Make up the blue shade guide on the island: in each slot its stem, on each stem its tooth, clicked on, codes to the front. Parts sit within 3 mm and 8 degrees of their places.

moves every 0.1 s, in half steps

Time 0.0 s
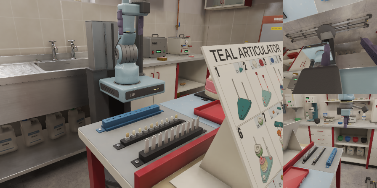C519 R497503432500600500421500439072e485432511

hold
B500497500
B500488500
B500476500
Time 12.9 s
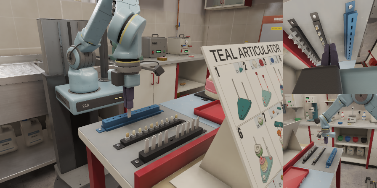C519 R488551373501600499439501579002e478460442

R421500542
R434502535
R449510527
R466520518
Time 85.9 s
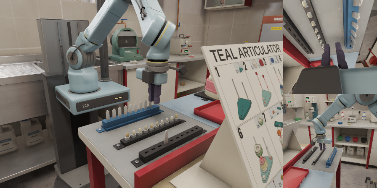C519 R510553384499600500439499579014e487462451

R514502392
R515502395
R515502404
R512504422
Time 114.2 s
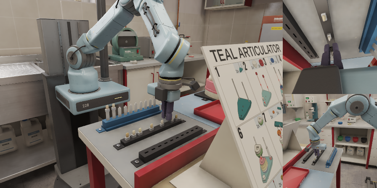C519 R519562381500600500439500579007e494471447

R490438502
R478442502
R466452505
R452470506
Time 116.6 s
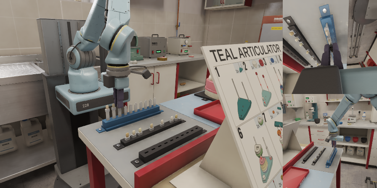C519 R482556386499600500439500579007e475453449

R500510500
R500512500
R500512500
R500514500
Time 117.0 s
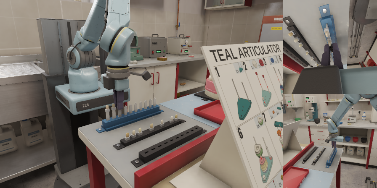C519 R482557386500600500439500579007e475454448

R500516500
hold
R499508502
R499504502
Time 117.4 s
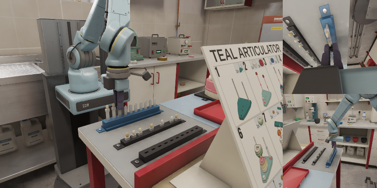C519 R482558386500600500439500579007e475454448

R499502502
hold
hold
R500502500502500501510
hold
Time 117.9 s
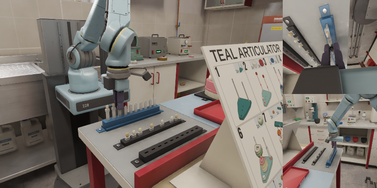C519 R482558386499600500439500579015e475454448

hold
hold
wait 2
R500486500
R503470499
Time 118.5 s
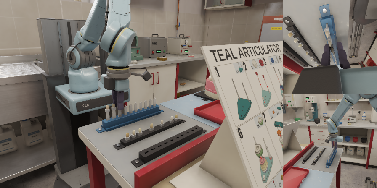C519 R482557386499600500439499579017e475454448

R508458498
R519462499
R542478502
R567490502
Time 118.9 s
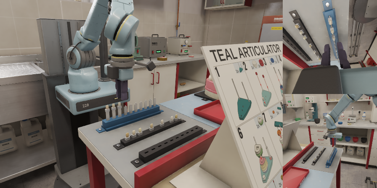C519 R487549385499600500439499579017e475452451

R589498502e545526513
R597500504
R602502504
R596502503
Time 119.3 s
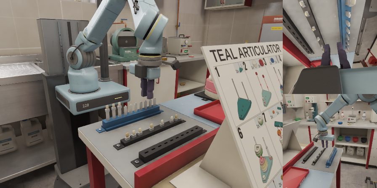C519 R507549386499600500439499579017e485458454

R587504503
R571508503
R555520502
R542530502
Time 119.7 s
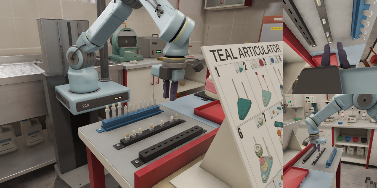C519 R522550387499600500439499579017e492465453

R530542500
R518550500
R507544499
R502528501
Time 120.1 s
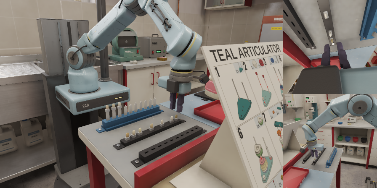C519 R528561387499600500439499579017e497471452

R498514499
R500506500
hold
hold
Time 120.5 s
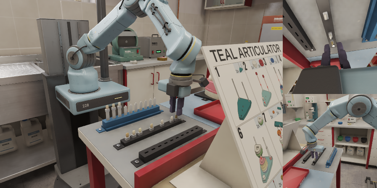C519 R528563387499600500439499579017e497472451

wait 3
R498508499
R498518499
R499524502
R499522502
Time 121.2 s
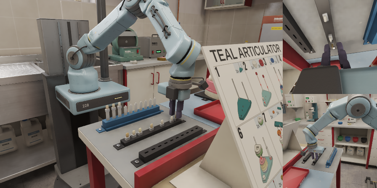C519 R528566387499600500439499579017e498473451

R499518502
R499512502
R499506502
R499502502
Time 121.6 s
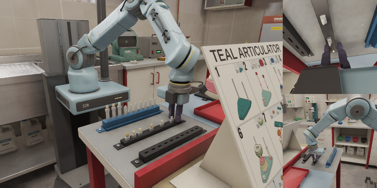C519 R527568387499600500439499579017e498475450

hold
R500500500500500500483
hold
hold
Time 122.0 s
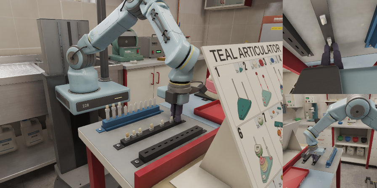C519 R527568387499600500439499579008e498474450

hold
hold
hold
R500482500
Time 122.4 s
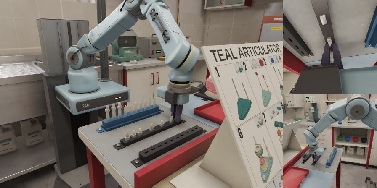C519 R527568387499600500439499579007e498474450

R500462500
R497444501
R493440501
R484444501
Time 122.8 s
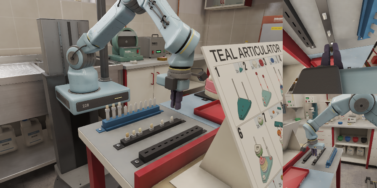C519 R526556387499600500439500579007e495469452

R472452501
R459464501
R447476501
R434488501
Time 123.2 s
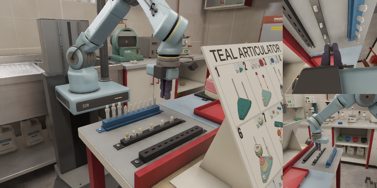C519 R516549388500600500439500579007e489462454

R422494502
R410498502
R405500504
R412500503
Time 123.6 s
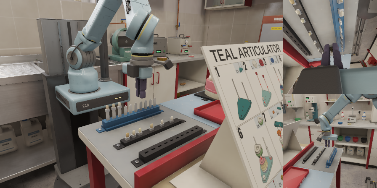C519 R497549388500600500439500579007e480454454

R426502504
R447514501
R468526501
R487530500
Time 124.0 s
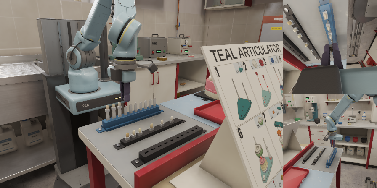C519 R487552389499600500439499579007e475452453

R496524500
R500514500
hold
R500500500
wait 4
R500502500
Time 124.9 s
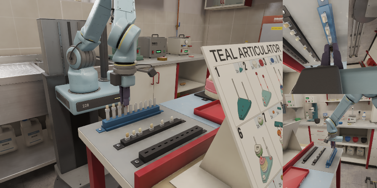C519 R486555389499600500439499579007e476453451

R500504500
R500508500
R500508500
R500510500
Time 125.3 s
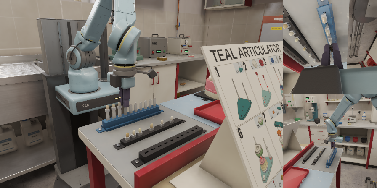C519 R486557389499600500439499579007e477453451

R500510500
R500512500
R500514500
R500516500
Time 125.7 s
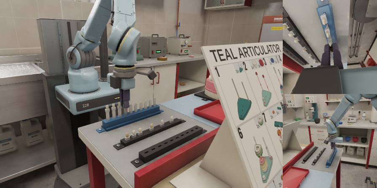C519 R486558389500600500439500579007e477454450

hold
R500508500
R500502500
hold
hold
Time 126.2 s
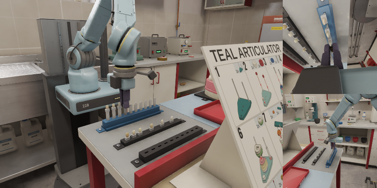C519 R486558389499600500439499579007e477454450

R500502500500500500510
hold
hold
hold
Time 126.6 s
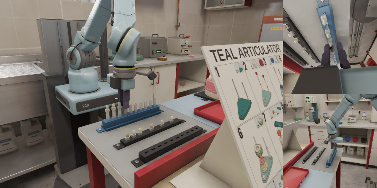C519 R486558389499600500439499579017e477454450

hold
hold
R501484498
R502468496
R505458491
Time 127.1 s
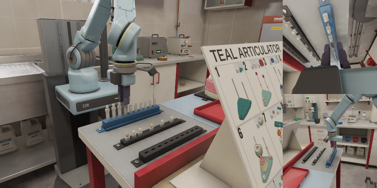C519 R487553388499600500439500579017e476453451

R511462479
R523478456
R533492434e528538465
R537504427e531548455
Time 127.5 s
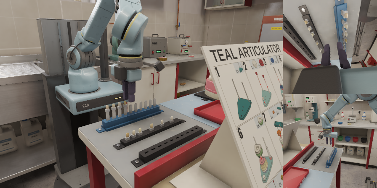C519 R492549377499600500439499580017e478456448

R536508431
R527518444
R523530456
R516542470
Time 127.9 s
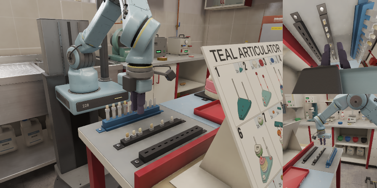C519 R498553367499600501439499579017e482466439

R508550481
R504546493
R501532498
R500516500
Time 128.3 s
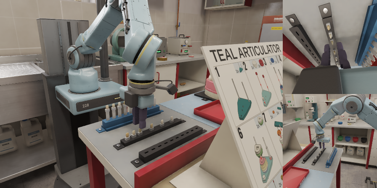C519 R499562364499600500439499579017e485472434

hold
hold
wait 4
R500510500
R500518500
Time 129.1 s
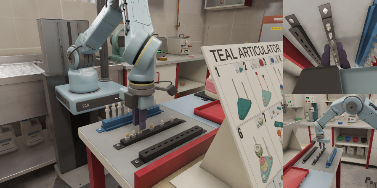C519 R499563364499600500439499579017e485472434

R499524502
R499522502
R499518502
R499512502
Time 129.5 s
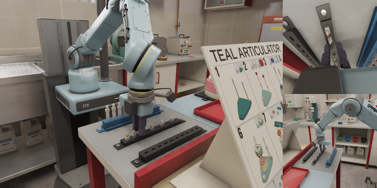C519 R499568365499600500439499579017e486474433

R499506502
hold
hold
R500502500500500500483
hold
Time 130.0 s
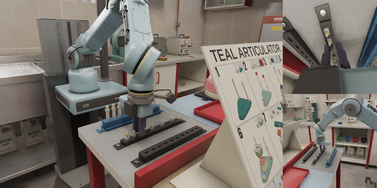C519 R498568365499600500439499579016e486474433

hold
hold
hold
hold
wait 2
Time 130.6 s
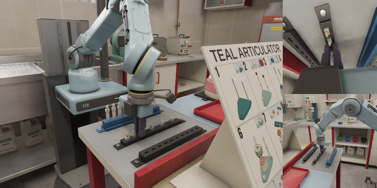C519 R498568365499600500439500579007e486474433

R500482500
R499462502
R498446504
R499440506
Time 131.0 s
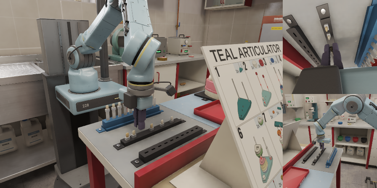C519 R498561365499600500439500579007e484470435

R497446514
R494454524
R490464536
R485474546
